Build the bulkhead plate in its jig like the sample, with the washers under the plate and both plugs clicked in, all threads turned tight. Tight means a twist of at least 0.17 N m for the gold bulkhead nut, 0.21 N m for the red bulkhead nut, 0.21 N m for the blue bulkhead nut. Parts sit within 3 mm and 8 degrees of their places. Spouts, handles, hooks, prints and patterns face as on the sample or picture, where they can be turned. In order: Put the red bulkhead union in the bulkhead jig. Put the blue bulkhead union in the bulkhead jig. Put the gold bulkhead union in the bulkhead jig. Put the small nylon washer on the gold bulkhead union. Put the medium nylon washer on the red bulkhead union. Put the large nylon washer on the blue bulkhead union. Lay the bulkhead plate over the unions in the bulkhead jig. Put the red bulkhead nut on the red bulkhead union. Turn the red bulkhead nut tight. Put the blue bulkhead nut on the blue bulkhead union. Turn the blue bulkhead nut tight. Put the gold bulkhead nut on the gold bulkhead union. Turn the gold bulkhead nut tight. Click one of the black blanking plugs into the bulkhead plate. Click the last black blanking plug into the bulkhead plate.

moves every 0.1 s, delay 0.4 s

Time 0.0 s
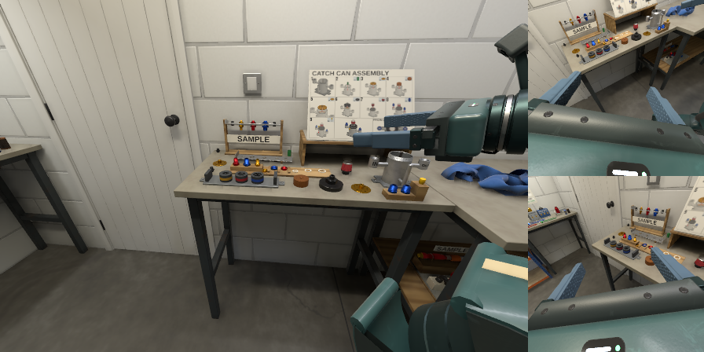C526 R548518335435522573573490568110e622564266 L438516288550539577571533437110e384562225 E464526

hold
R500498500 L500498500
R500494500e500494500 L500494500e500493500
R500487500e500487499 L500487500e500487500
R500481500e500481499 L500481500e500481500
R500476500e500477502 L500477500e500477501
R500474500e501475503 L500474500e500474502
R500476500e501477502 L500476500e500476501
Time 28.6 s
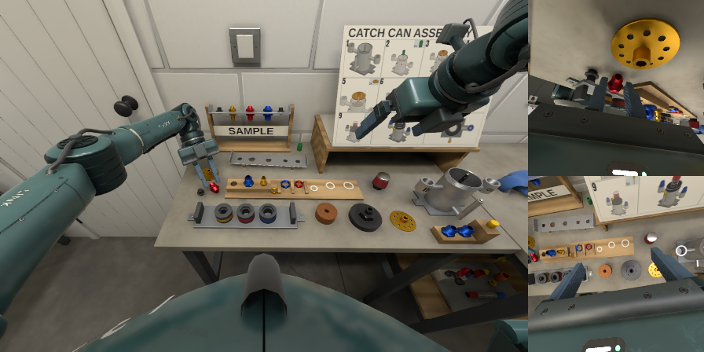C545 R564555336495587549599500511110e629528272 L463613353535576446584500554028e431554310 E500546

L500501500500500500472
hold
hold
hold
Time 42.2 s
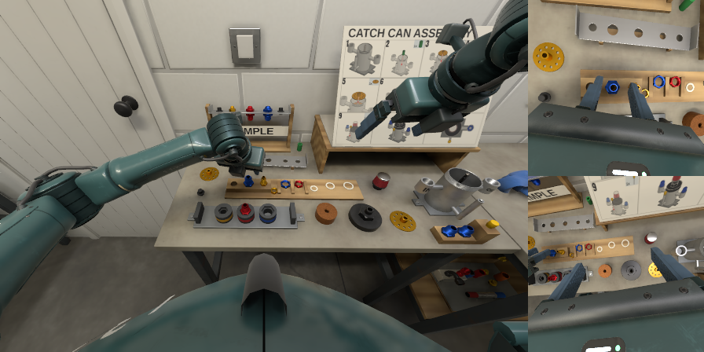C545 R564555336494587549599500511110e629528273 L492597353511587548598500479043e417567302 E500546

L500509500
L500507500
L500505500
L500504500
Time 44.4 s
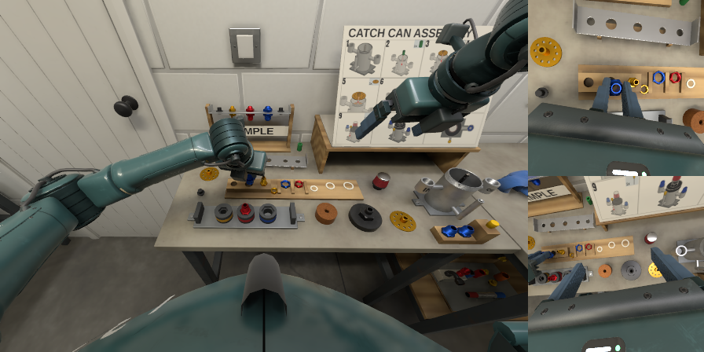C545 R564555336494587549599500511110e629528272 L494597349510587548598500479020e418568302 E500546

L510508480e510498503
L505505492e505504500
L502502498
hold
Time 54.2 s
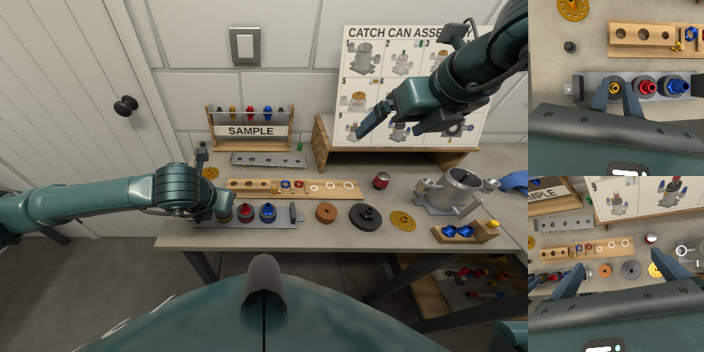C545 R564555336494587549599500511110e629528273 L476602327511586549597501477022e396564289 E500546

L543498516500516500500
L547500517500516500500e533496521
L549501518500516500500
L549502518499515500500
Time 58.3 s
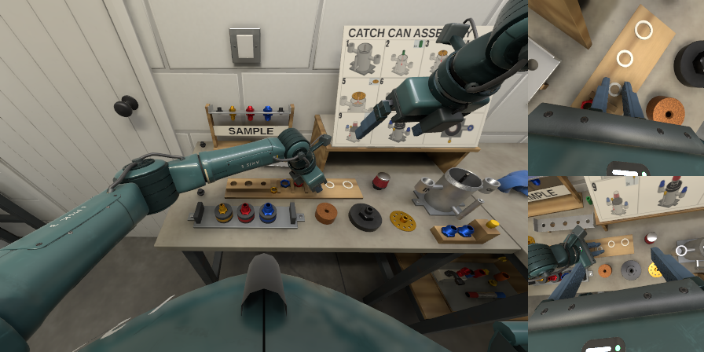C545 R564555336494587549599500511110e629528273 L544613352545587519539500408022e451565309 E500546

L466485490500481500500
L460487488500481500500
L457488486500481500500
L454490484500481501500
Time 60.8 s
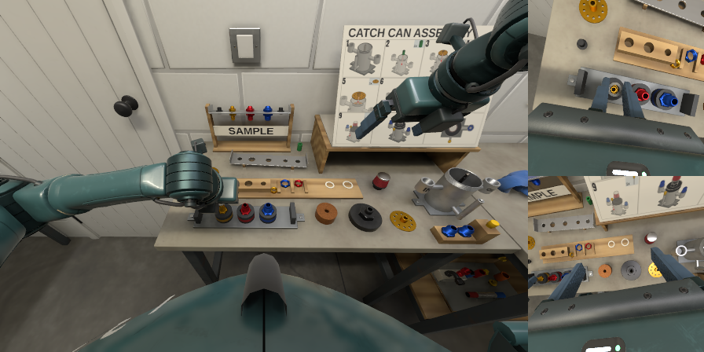C545 R564555336494587549599500511110e629528273 L476598328500587550600500500022e402564295 E500546

L500508499
L500507499
L500505500
hold
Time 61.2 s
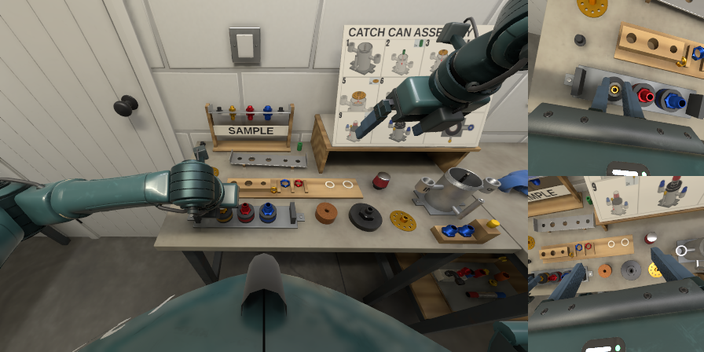C545 R564555336494587549599500511110e629528273 L476602328500587550600500500022e401564294 E500546

L500501500
hold
hold
hold
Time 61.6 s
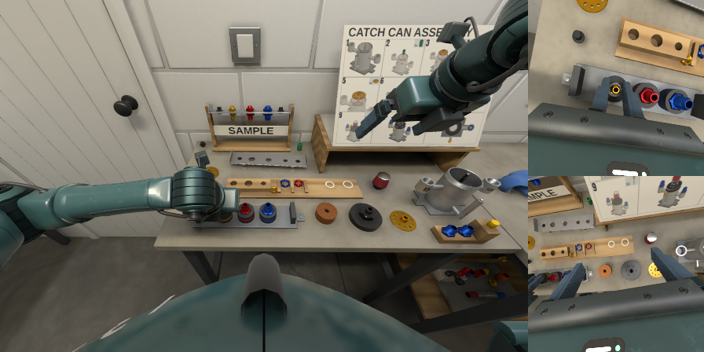C545 R564554336494587549599500511110e629528273 L476605328500587550600500500022e401566293 E500546

L500500500500500501510
L500500500500500501507
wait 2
L500496500
L500488500
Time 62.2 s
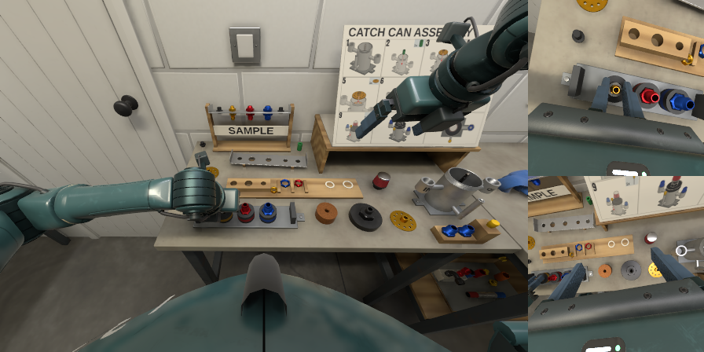C545 R564554336494587549599500511110e629528273 L476606328499587550600501500025e402566293 E500546

R499503502500500500460 L499476500
R498509505499501500460e497497504 L497465501
R495518510498502500460 L491458502
R492528515498502500460 L482455503500501499500
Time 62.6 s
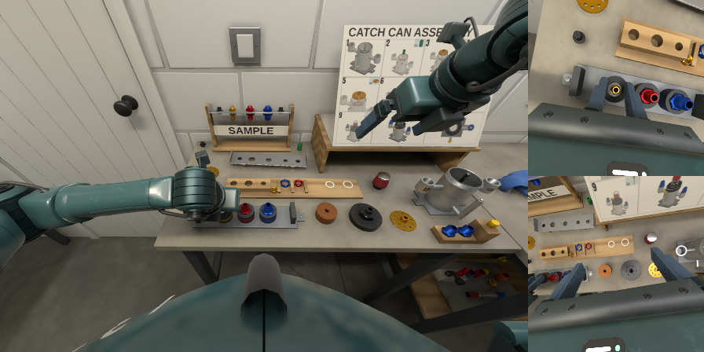C545 R564555336494587549599500511110e629528273 L476604328499587550600501500029e402566293 E500546

R490537518498502500460 L473456504500502499521
R490541520499502500464 L466458505
R490544521499502500500 L461462506500502500500
R490544520499501500500 L459467506
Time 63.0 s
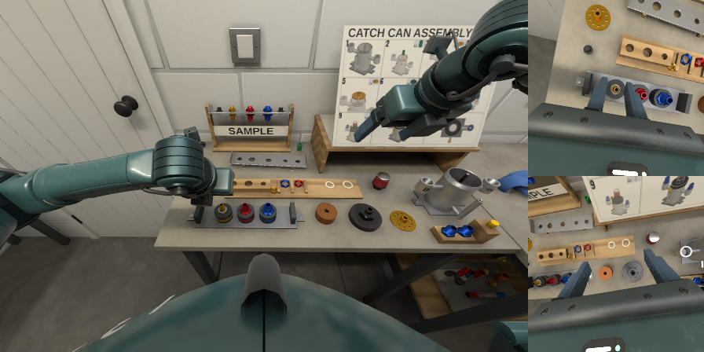C545 R562560340495588548600500509084e628528274 L473589328499587550600501499029e401560295 E500546

R491546518499501500500 L456470506500501500500
R492547516499501500500e487514516 L454472506500501501500
R493545514499502500500 L452475507500502500500
R495543511499502500500 L451478507500502500500
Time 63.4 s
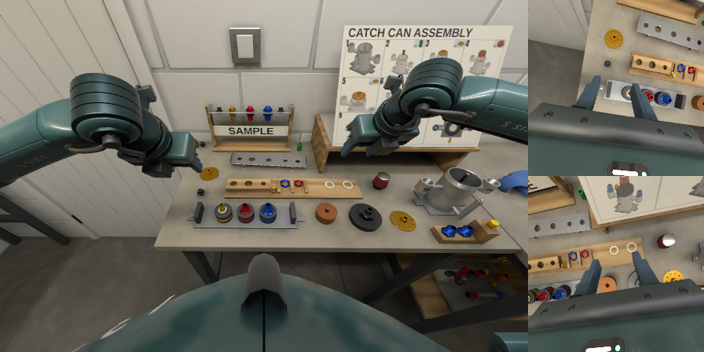C545 R558578348497589546600500506048e624534282 L458572330502587550600500497050e389550288 E500546

R497536506499501500500 L452481507500502500500
R498526503 L453484507
R499514502 L461490505500502500500
L472495503
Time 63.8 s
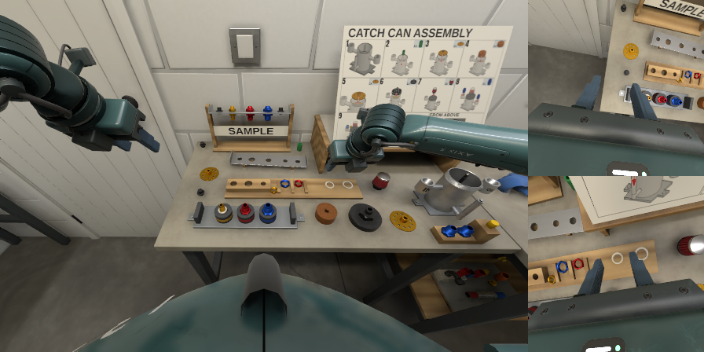C545 R554598355498590544600500504043e619540289 L438560333503587550600500494050e378543272 E500546

L484499502500501501500
hold
L499501501
hold
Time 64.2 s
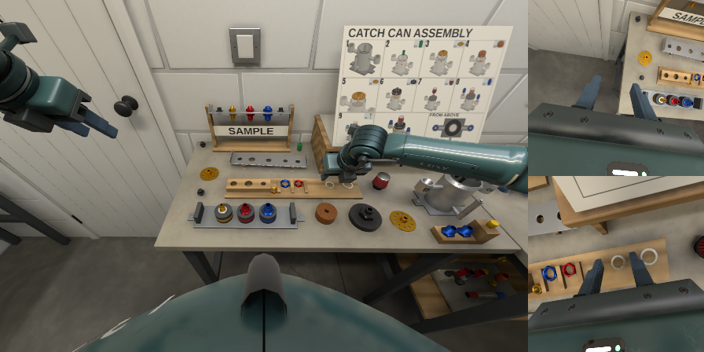C545 R554608356498590543600500504043e616546291 L419554335504587550600500491050e372540259 E500546

L500500500
R501503500500500500493
R501508502500500499500
R500511502
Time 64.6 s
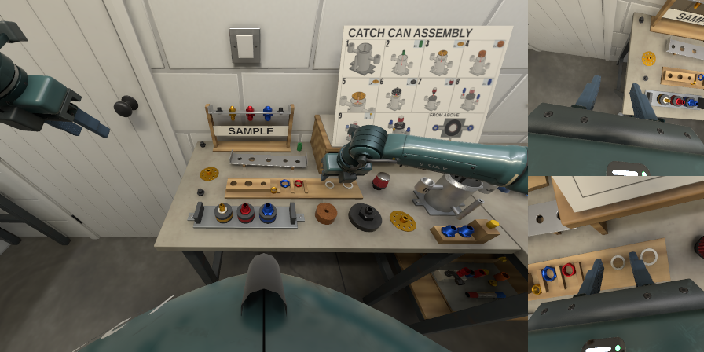C545 R554608356498590543600500504043e616546291 L417554336504587550600501491050e371540256 E500546

R499510501
R500508500
R500506500
R500505500
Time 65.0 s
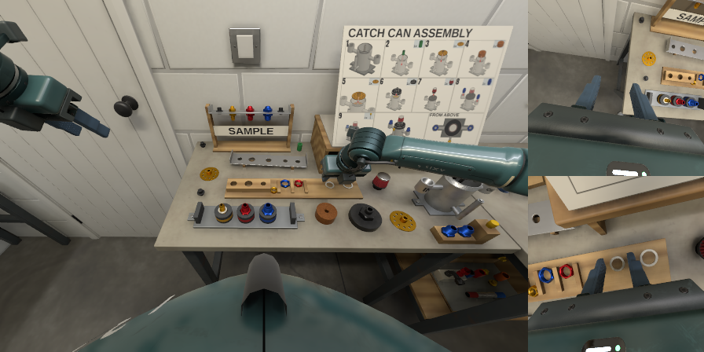C545 R554610357499590543600500504036e616546291 L417554335504587550600501491050e371540256 E500546

R500504500
hold
R500501500
R500501500500500500487
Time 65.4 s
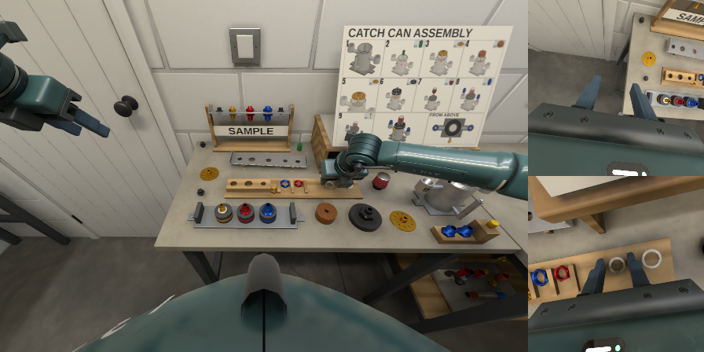C545 R554614357499590543600500504036e615548292 L417554335504587550600501491050e371540256 E500546

hold
hold
R501501500499500500494
hold
hold
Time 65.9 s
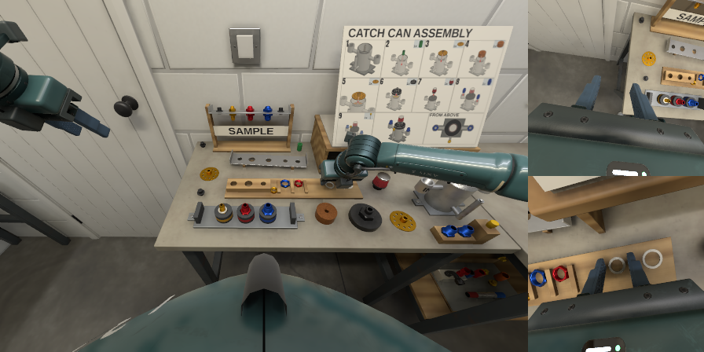C545 R554614357499590543600500504032e615548292 L417554335504587550600501491050e371540256 E500546

hold
R499493499
R495484498
R482476493501499500500
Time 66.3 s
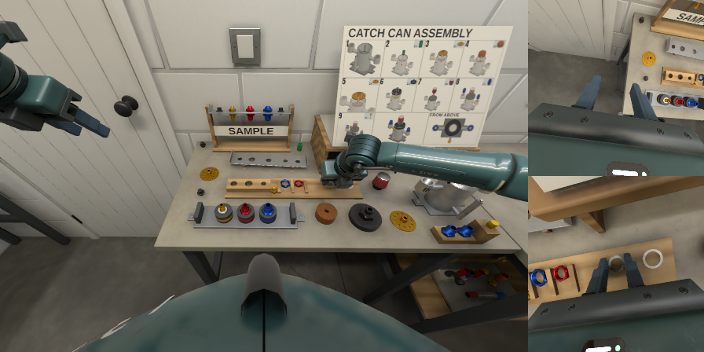C545 R554614357498590543600500504027e615548292 L417554335504587550600501491050e371540256 E500546

R468474487500497500500e490487512
R458476482500496500500
R452480480500497500500
R450485478500497500500
R450488478500497500500
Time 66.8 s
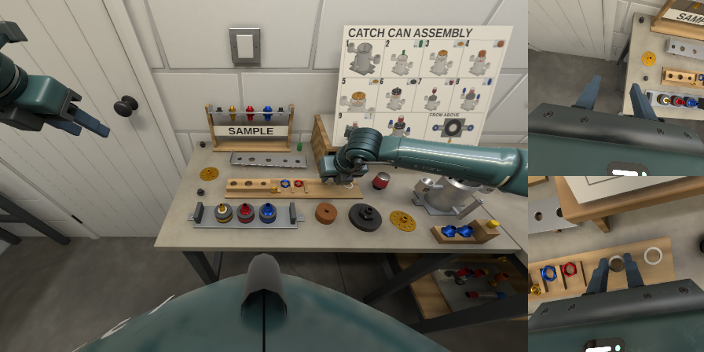C545 R550608355498590543600500504027e615547292 L417554335504587550600501491050e371540256 E500546

R451491479500497500500
R449493478499497500500e459497522
R449495478499497500500e456496520
R450497478500497501500
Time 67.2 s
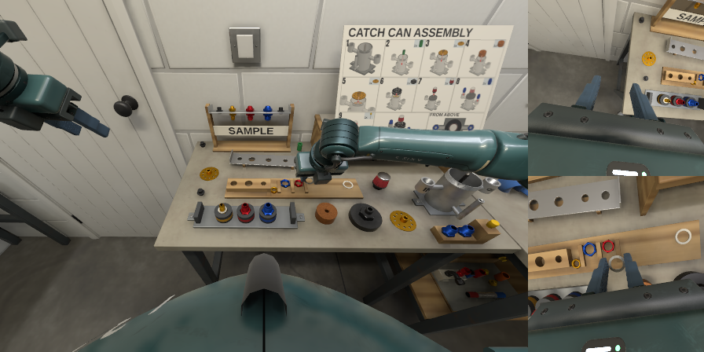C545 R531599346496590543600500509027e605543301 L417554335504587550600501491050e371540256 E500546

R452500479500496501500
R456502481500496500500
R467506486500496500500
R480509491
